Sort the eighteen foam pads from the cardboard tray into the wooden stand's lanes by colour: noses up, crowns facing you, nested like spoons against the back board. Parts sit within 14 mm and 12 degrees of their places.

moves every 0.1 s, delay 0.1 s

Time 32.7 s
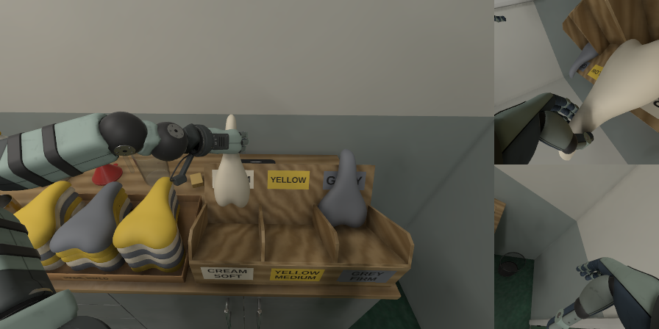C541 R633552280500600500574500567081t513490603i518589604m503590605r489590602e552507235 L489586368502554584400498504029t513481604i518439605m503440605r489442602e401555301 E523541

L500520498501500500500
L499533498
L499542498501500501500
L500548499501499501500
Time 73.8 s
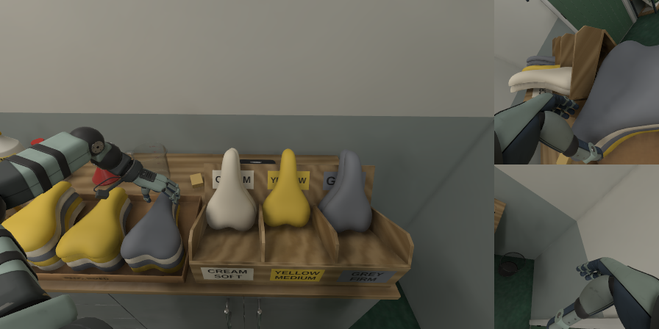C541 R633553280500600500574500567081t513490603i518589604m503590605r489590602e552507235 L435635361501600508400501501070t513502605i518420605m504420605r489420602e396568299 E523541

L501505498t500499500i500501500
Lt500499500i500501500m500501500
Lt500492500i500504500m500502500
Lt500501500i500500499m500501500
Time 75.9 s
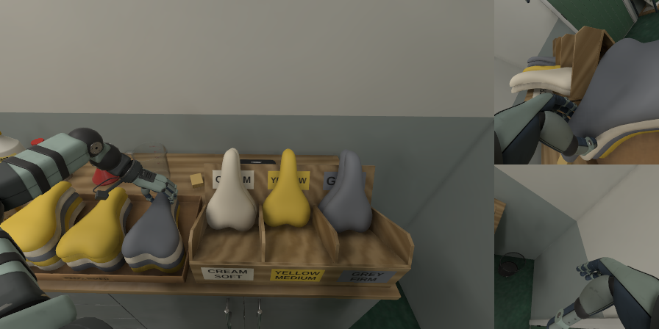C541 R633553280500600500574500567081t513490603i518589604m503590605r489590602e552507235 L435633361502600509400502501045t513489604i518431605m503433605r490435602e395568299 E523541

L505451493
L510448489501500500500
L519450487503500500500
L529455488505500500500
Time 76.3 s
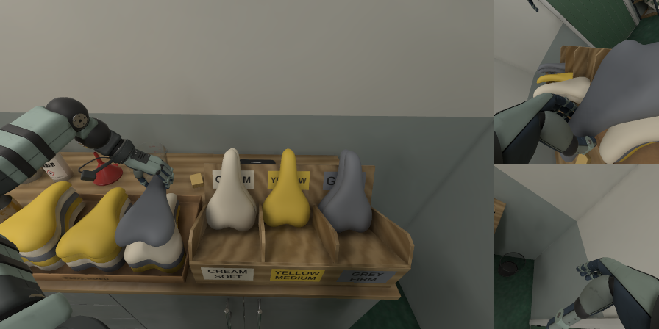C541 R633553280500600500574500567081t513490603i518589604m503590605r489590602e552507235 L438612359502599510400502501042t513488604i518433605m503434605r490436601e395563297 E523541

L539461491506500500500
L545467494507500500500
L549473496508500500500t501479496i499514498m500508499r500503500
L552478497509500500500
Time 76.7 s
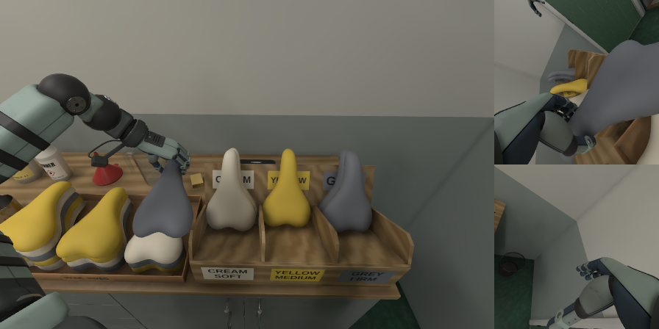C541 R633553280500600500574500567081t513490603i518589604m503590605r489590602e552507235 L455597357502598520400501501040t513487604i518433605m503435605r490436601e395559296 E523541

L554483498509501500500
L554485499510501499500
L555488500510500499500
L555490500510500499500t501480496r500503500
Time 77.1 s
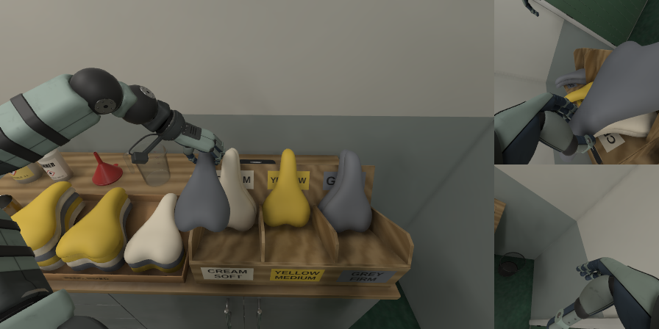C541 R633553280500600500574500567081t513490603i518589604m503590605r489590602e552507235 L480589357501594535400501502037t513485604i517435605m503436605r490438601e404549301 E523541

L556492500510501500500e530483517
L556494501510501500500
L556495502511500500500
L555495502511500499500
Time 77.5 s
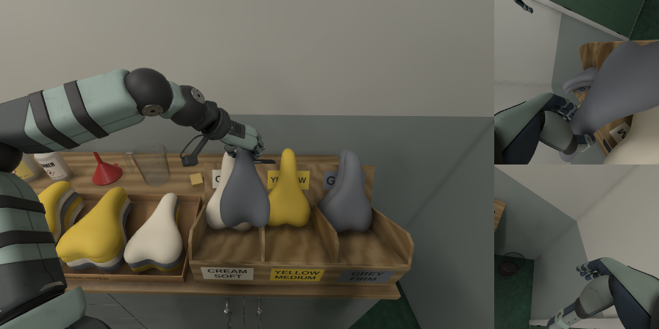C541 R633552280500600500574500567081t513490603i518589604m503590605r489590602e552507235 L501587359501588547400500503035t513484604i517436605m503437605r490439602e414543306 E523541

L555496501511500499500
L555498501511500500500t500482496r500503500
L555498501511500500500t500480495i500514498m501508499e550492511
L555499501511501500500
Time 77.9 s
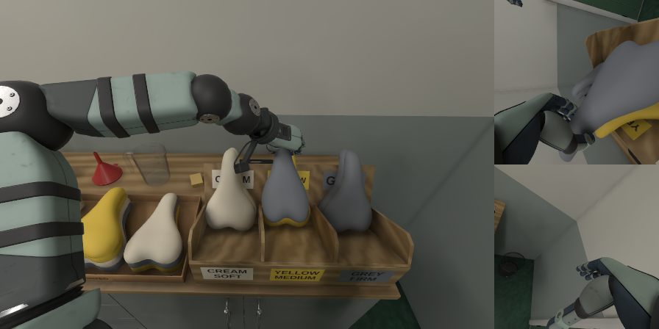C541 R633552280500600500574500567081t513490603i518589604m503590605r489590602e552507235 L525585360501580560400499502034t513483604i517436605m503438605r490440602e432535311 E523541

L555499501511501500500
L555499501512500499500t500480495r500503499
L554500500512500499500
L554500500512500500500
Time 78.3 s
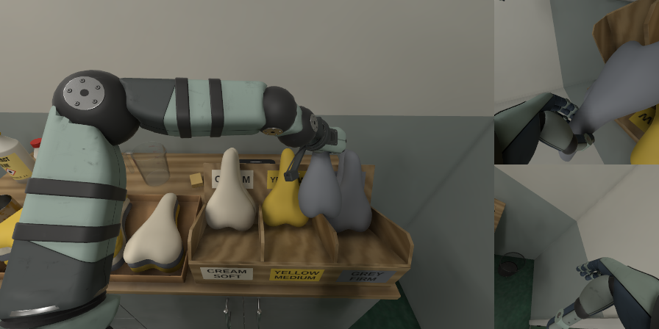C541 R633552279500600500574500567081t513490603i518589604m503590605r489590602e551507235 L548585362502569573400499503032t513483604i517439606m504440605r490441602e455533313 E523541

L553499500513501500500e555510494
L550499500513501500500e551513492
L539499499510500500500e541512491
L526499499507500500500
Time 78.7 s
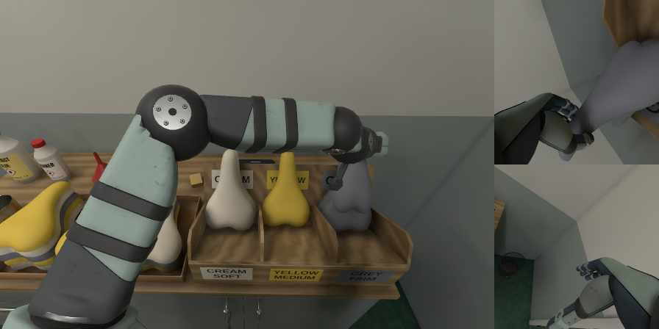C541 R633553279500600500574500567081t513490603i518589604m503590605r489590602e551507235 L571585363502555584400498503030t512482604i517439606m504440605r489441601e477536310 E523541

L512499499504500499500
hold
hold
hold
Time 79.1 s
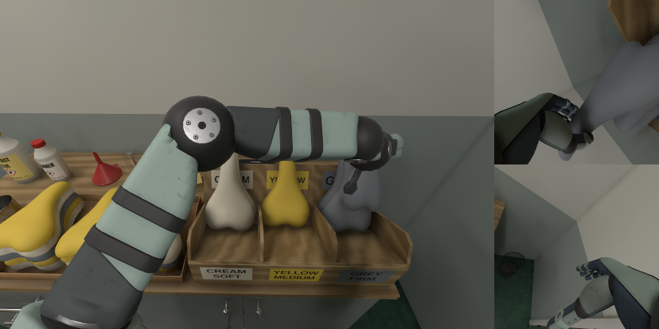C541 R633553279500600500574500567081t513490603i518589604m503590605r489590602e551507235 L576585363502550586400498503029t512481604i517439606m504440605r489441601e485538308 E523541

hold
L499499499
L498499499
L497499499t502480494i500514496m500508498r500502500
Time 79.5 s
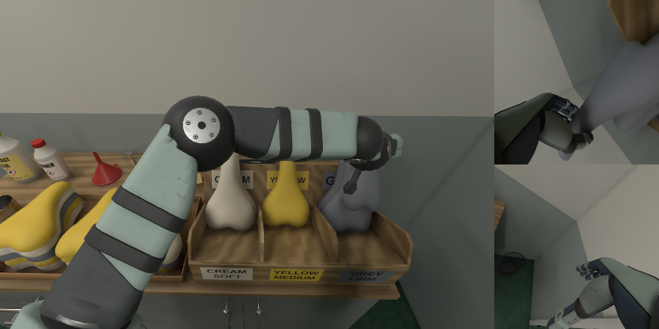C541 R633553279500600500574500567081t513490603i518589604m503590605r489590602e551507235 L576585363502550586400498503028t512481604i517440606m504440605r489441601e485538308 E523541

hold
hold
hold
L498499499i499512497r500503500
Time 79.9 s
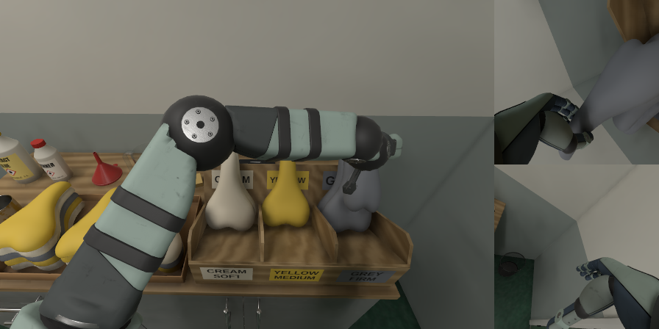C541 R633553279500600500574500567081t513490603i518589604m503590605r489590602e551507235 L576585363502550586400498503027t513480604i518441605m504442605r489442601e485538308 E523541

L498503497
L498510494501500500500
L498521489
L499532484501500500500
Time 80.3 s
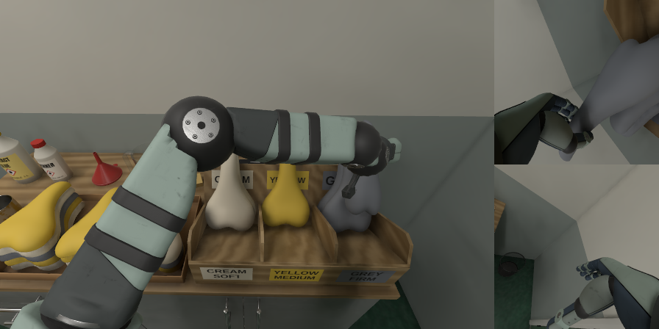C541 R633553279500600500574500567081t513490603i518589604m503590605r489590602e551507235 L576588361502550587400498503026t513480604i517441605m504442605r489443602e485539308 E523541

L499538482501500501500
L499540484501500501500t501481495i500512497r500503499e510518505
L499535492501500500500
L498524503
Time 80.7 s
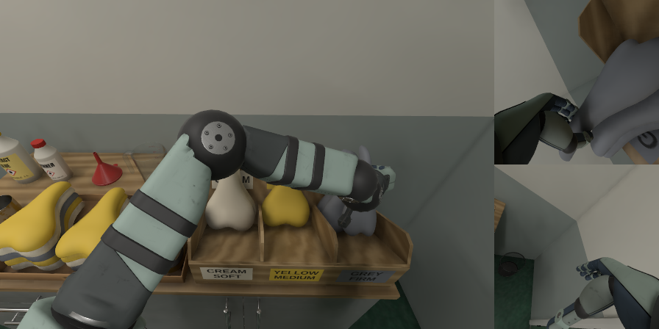C541 R633553279500600500574500567081t513490603i518589604m503590605r489590602e551507235 L576604355501549587400497503025t513480604i517441605m504442605r489444602e488544310 E523541

L498515509
L498509510
L499505506t500490498i500506499m500503500r500501500
L499502502t501500500i500499500m500500501r500499500
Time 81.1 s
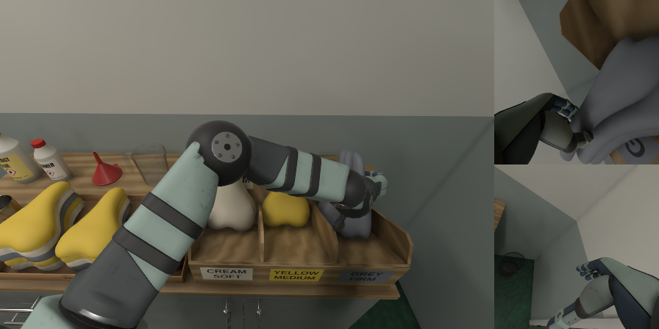C541 R633553279500600500574500567081t513490603i518589604m503590605r489590602e551507235 L576610359501548588400498503025t513480604i517441605m504443605r489444601e490549311 E523541

Lt500501500m500499500
Li500499500r500499500
Lt500500499m500499499r500498500
Li500499500m500499500
Lt500504500i500495500m500494500r500494500
Lt500508500i500491500m500491500r500490500
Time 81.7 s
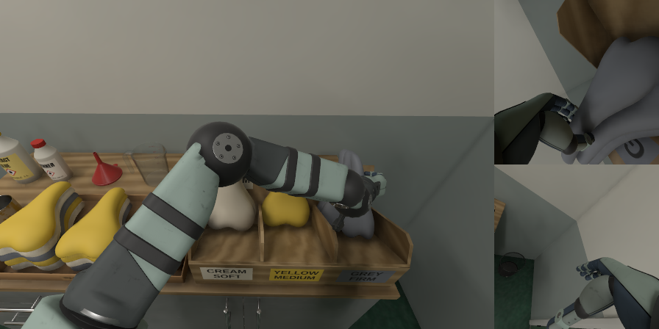C541 R633553279500600500574500567081t513490603i518589604m503590605r489590602e551507235 L576611359501548588400498503031t513483604i517438605m504440605r489442601e490549311 E523541

Lt500512500i500488499m500489500r500487501
Lt500511500i500489500m500489500r500487501
Lt500509500i500491500m500490500r500489500
Li500496500
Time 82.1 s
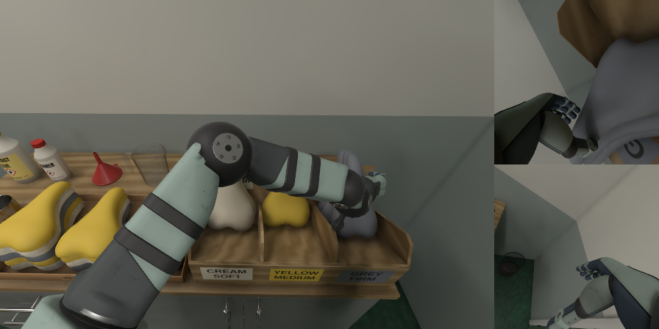C541 R633553279500600500574500567081t513490603i518589604m503590605r489590602e551507235 L576611359501548588400498503053t513494604i517427605m503429605r489429602e490549311 E523541

hold
hold
hold
hold
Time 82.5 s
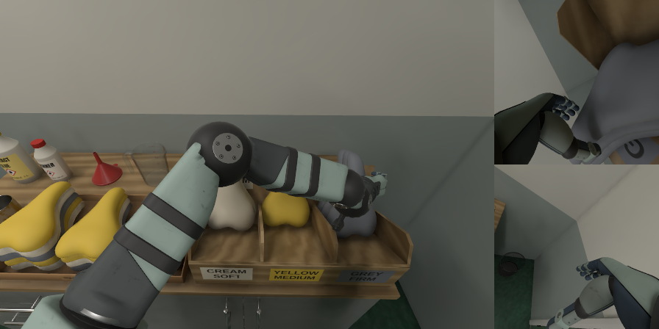C541 R633553279500600500574500567081t513490603i518589604m503590605r489590602e551507235 L576611359501548588400498503063t513498604i517423605m503423605r489422602e490549311 E523541

hold
hold
L498493493t500502500i500498500m500498500r500498500
L497486487t500504500i500496500m500496500r500496500
L491479481499500500500
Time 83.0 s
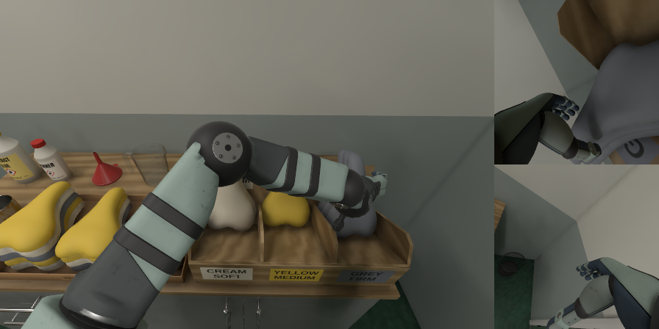C541 R633553279500600500574500567081t513490603i518589604m503590605r489590602e551507235 L576609357502548588400498503065t513499604i517422605m503422605r489421602e489547310 E523541

L481478480497500500500
L465484489494500500500e467483508
L450493499491499500500e453488515
L443497506490499500500e445491515
